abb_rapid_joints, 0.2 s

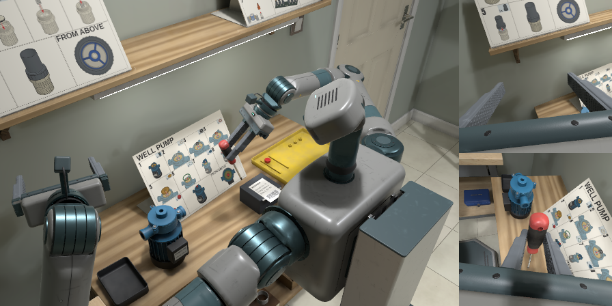R joints 89 48 -71 138 -96 67 22, 483 -58 1122, 29 58 -76, 93 -35 9, 33. L joints 14 75 61 129 -82 89 20, 411 480 1396, 92 -26 -28, -28 -96 -3, 128. Torso joints 719. Base. Camera -305 662 1939, 58 -54 -61, -68 -73 -1
T_ROB_R: MoveAbsJ [88.8,47.8,-70.8,137.7,-96.1,66.9,21.8], vmax, fine, tool0;
T_ROB_R: g_MoveTo 32.6;
T_ROB_L: MoveAbsJ [14.5,75.2,60.6,128.5,-81.6,89.0,19.6], vmax, fine, tool0;
T_ROB_L: g_MoveTo 128.0;
Set_torso [719.0];
Set_base [0.0,0.0,0.0];

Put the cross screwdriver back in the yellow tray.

T_ROB_R: MoveAbsJ [91.1,52.8,-74.1,136.3,-89.0,72.5,11.5], vmax, fine, tool0;
T_ROB_R: g_MoveTo 0.4;
T_ROB_L: MoveAbsJ [14.5,75.7,60.5,128.2,-81.5,88.9,19.6], vmax, fine, tool0;
Set_torso [716.0];
Set_base [0.1,0.1,0.0];
